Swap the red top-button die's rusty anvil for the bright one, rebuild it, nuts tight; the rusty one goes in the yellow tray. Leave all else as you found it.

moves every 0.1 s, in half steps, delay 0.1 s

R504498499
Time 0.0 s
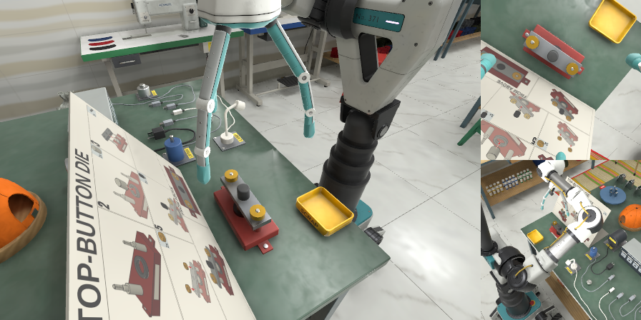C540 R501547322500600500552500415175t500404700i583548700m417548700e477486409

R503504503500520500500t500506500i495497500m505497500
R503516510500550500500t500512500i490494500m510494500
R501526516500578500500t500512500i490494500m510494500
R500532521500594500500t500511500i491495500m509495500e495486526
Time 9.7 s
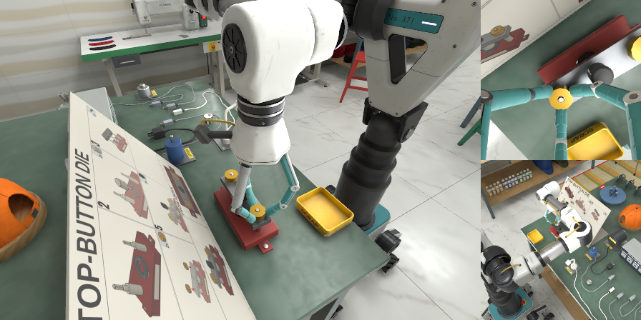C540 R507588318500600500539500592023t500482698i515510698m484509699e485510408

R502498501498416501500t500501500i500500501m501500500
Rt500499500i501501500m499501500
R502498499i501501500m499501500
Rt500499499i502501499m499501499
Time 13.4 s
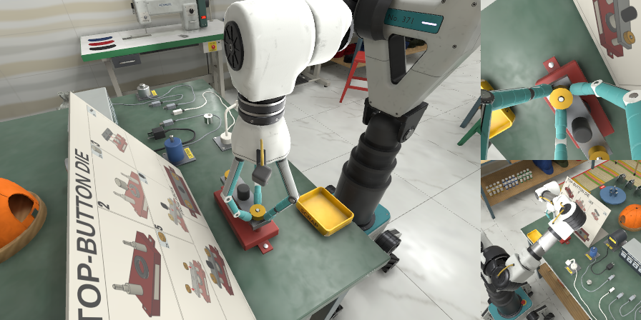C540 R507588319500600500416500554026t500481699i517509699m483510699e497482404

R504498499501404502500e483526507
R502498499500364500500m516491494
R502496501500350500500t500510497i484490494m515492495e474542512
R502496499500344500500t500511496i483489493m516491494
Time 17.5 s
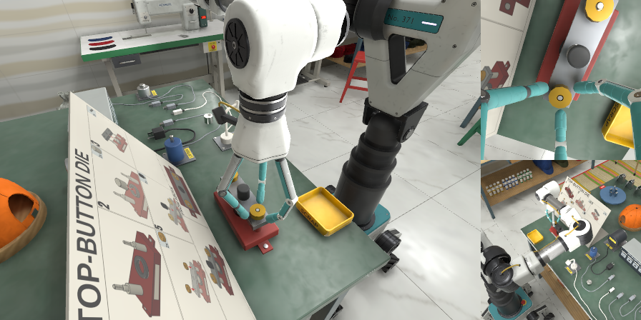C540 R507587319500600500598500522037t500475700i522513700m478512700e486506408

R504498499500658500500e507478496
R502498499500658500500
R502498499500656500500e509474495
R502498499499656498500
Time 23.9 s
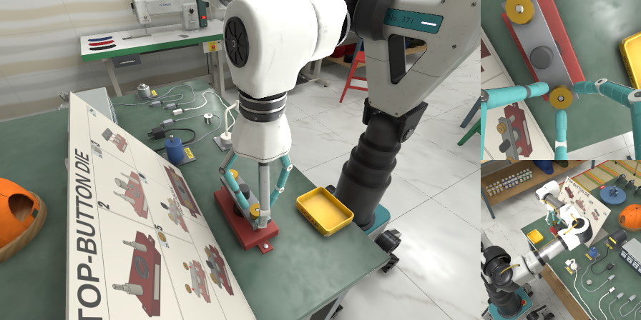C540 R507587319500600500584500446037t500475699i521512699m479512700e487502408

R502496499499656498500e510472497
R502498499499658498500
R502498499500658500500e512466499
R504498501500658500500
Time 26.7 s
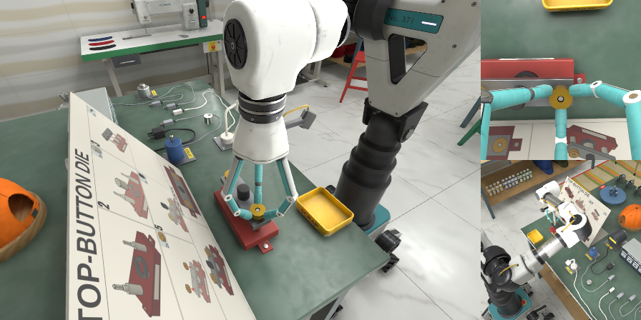C540 R507587319500600500506500400023t500482698i515509698m484509699e489498407

R502496499500344500500
R502496499501344502500e492526502
R504496499501342502500
R504496499501342502500e494522502
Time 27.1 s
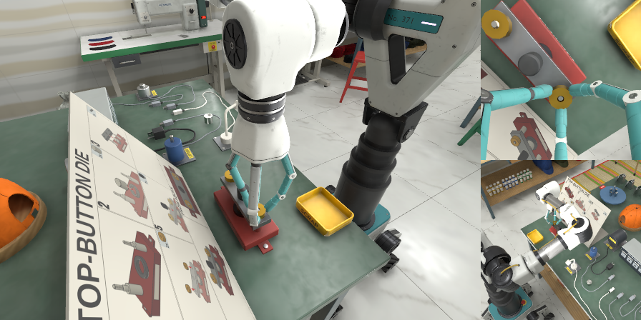C540 R507587319500600500587500451023t500482698i516509699m485509699e487503408

R504496499500342500500
R502496499500344500500
R502496499500344500500e494524502
R502496499501344502500
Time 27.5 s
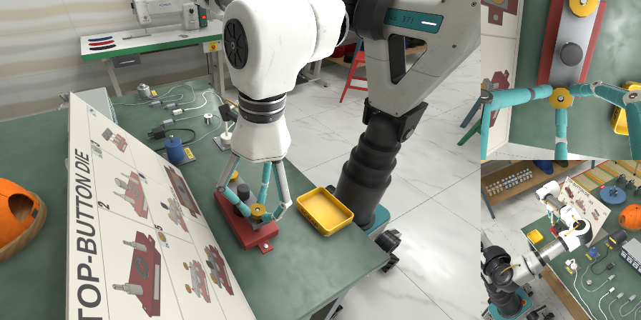C540 R507587319500600500593500538023t500482698i516509699m485509699e486507408

R504496499501342502500e498516499
R504496499500344500500
R504496499500354500500t500512496i484490494m518489493e497514503
R504496499500394500500t500504499i494497498m506496498
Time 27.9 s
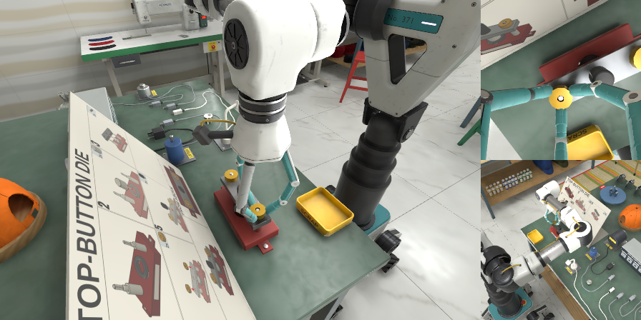C540 R507587319500600500539500592023t500482698i516509699m485509699e486509408

R504496499498440501500t500499500i501500500m499500500
R504498499500476500500t500499500i501500500m499501500
Rt500498500i501500500m499501500
R502498501500498500500t500498500i501500500m498501500
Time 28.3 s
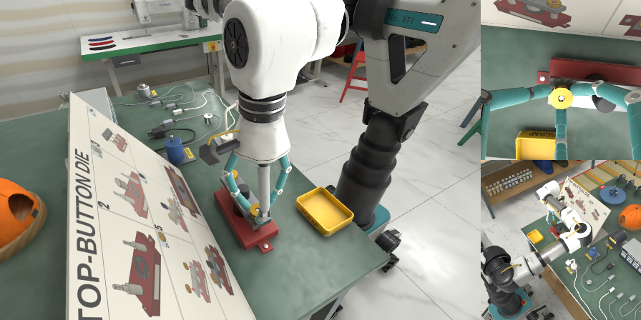C540 R507587318500600500493500600027t500480698i518511699m483510699e485511408

Rt500498500i502501500
Rt500499500
R502498499m498501500
R502498499500526500500t500499501i502501500m498501500
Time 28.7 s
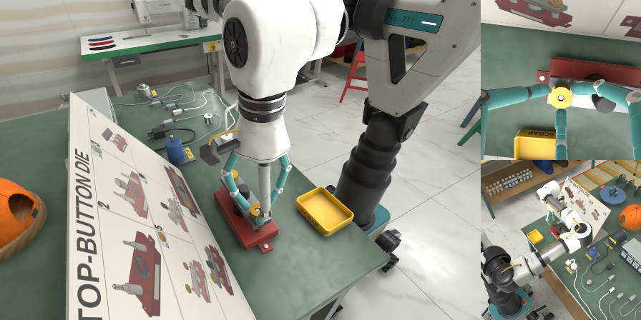C540 R507587319500600500492500600032t500478698i519511699m481511699e485511408

R502498499500570500500t500498501m498501500
R502498499500612500500e502488499
R504498499500636500500t500499500
R504498499500644500500t500499500
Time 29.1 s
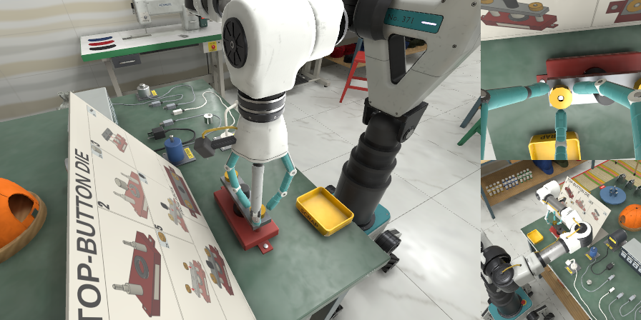C540 R507587319500600500522500597036t500476699i521512699m479512700e485510408

R504498501500646500500e504482499
R502498501502648499500
R502498499502648499500
R502498499500648500500e505482496
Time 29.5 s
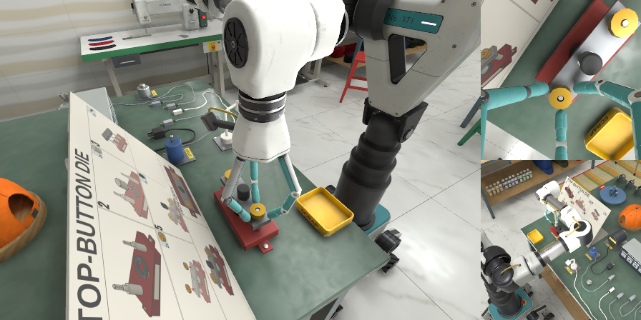C540 R507587319500600500587500550036t500475699i521512699m479512700e486507408

R502498499500648500500
R502496499500646500500e506474500
R504498499500646500500
R502498499500646500500e508474498
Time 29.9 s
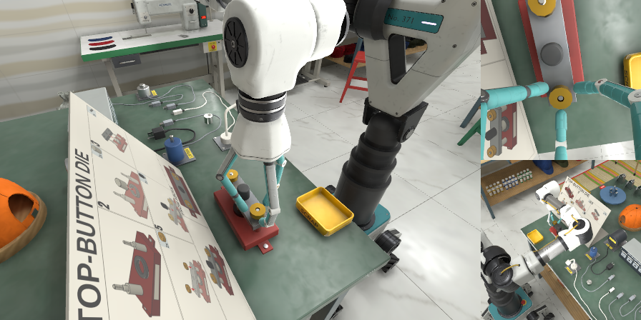C540 R507587319500600500595500468036t500475699i521512699m479512700e487504408

R504498499500648500500
R502498499500648500500e508476498
R502496499500648500500
R502498499500648500500e510474497
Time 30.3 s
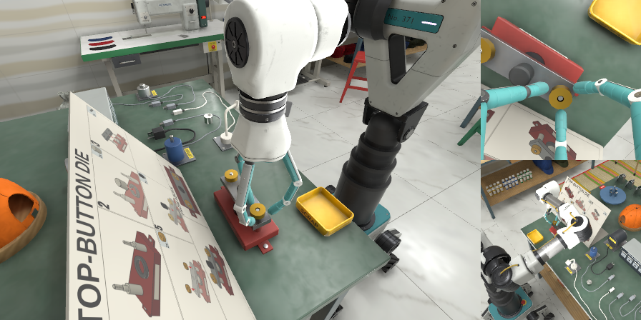C540 R507587318500600500529500404036t500475699i521512699m479512700e488498407

R502498499500648500500
R504498501499648498500e512472497
R504498499500646500500
R502498499500646500500t500505500i496498500m504497500
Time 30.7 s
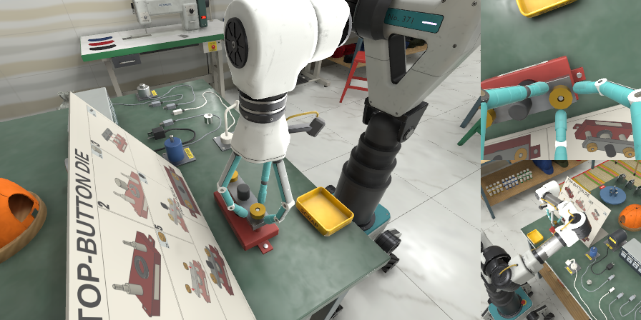C540 R507587318500600500457500410036t500475699i521512699m479512700e490495407

R502498499500646500500e516466497
R502498499500622500500t500505500i496498500m504497500
Rt500501500i501500500m501500500
R504498499500532500500t500507498i492495498m509495497
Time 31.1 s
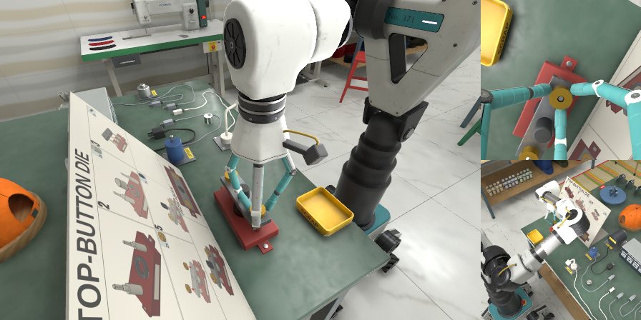C540 R507587319500600500403500475028t500480700i518511699m482510700e493488406

R502498499500510500500t500514495i484490494m517490493
R502498499500480500500t500512496i485491495
R502496501498434501500i486492495m516490494
R502496501498390501500e484528509
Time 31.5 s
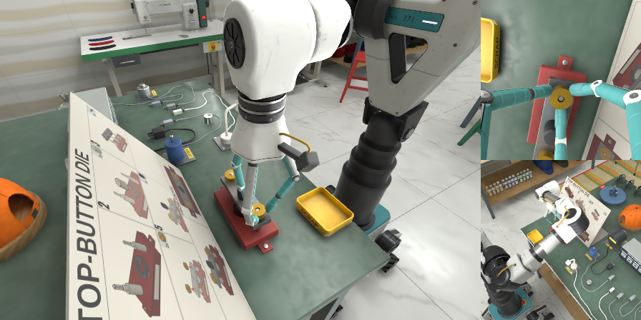C540 R507587318500600500403500477025t500482699i516509699m483509699e492489406

R502496499500364500500i486493495
R502496499501356502500e486534502
R502496499501354502500
R502496499500352500500t500513496i484491494m518490493e488532501
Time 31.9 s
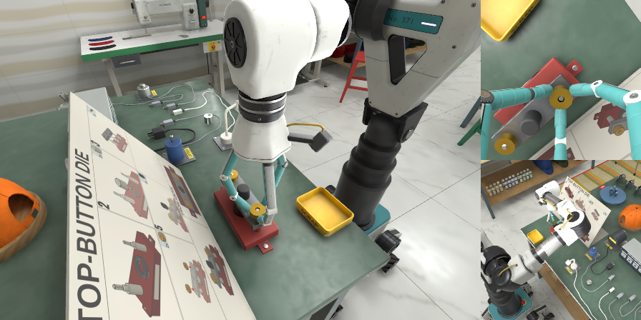C540 R507587319500600500435500424025t500482699i516510699m483509699e490493407

R502496499500352500500
R502494499500352500500t500514495i482489493m520489492e490530501
R504494499500352500500t500516495i480488492m522487491
R504494499501352502500e492524502
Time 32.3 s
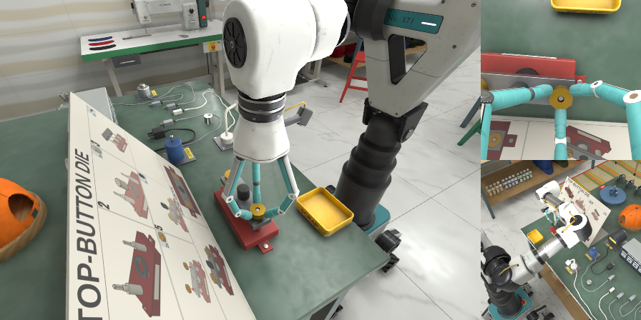C540 R507587319500600500514500401024t500482699i516510699m483509699e488498407

R504496499501352502500
R504494499500352500500e494520502
R504494499500354500500
R504494499500354500500
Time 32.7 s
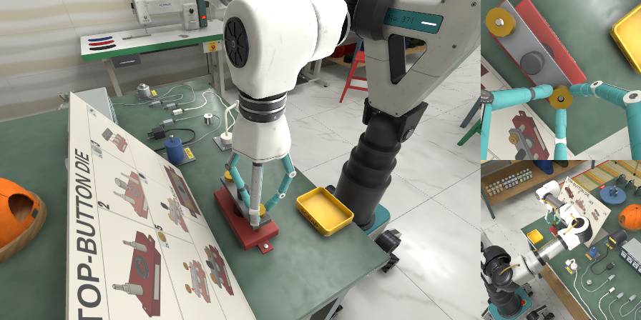C540 R507587319500600500583500445024t500482699i516509699m483509699e487502408

R504494499498352501500e493524504
R504494499500352500500
R504494499500352500500e496518501
R504494499501352502500
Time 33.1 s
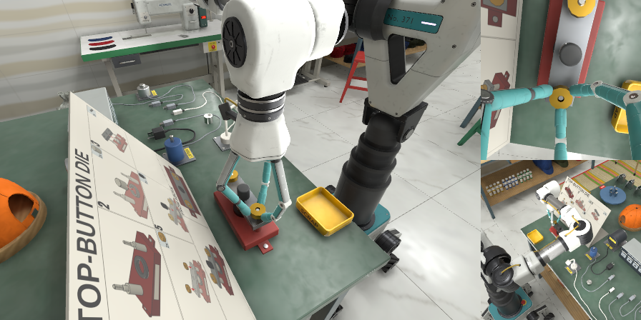C540 R507587319500600500597500525024t500482699i516509699m484509699e486506408

R504494499499352502500e496516501
R504494501498352501500
R504494501500352500500e498516499
R502496501500378500500
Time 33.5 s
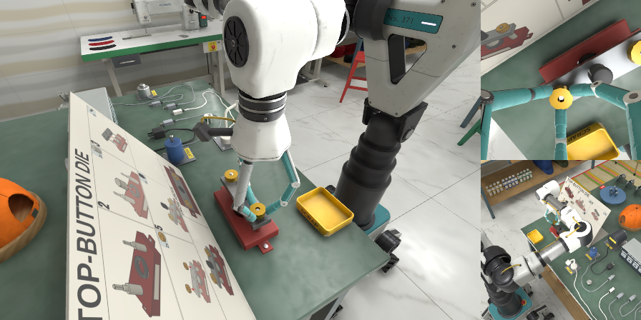C540 R507586318500600500545500589024t500482699i516509699m484509699e486509408

R502498499500422500500
hold
Rt500513496i483490493m518489493
Rt500510497i486492495m514490495
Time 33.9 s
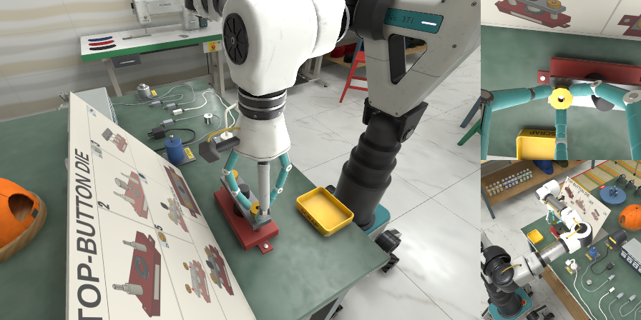C540 R507586318500600500493500600024t500482699i516509699m484509699e485511408

hold
R502494499t500511497
R504480499i486493495
R504464501501506502500
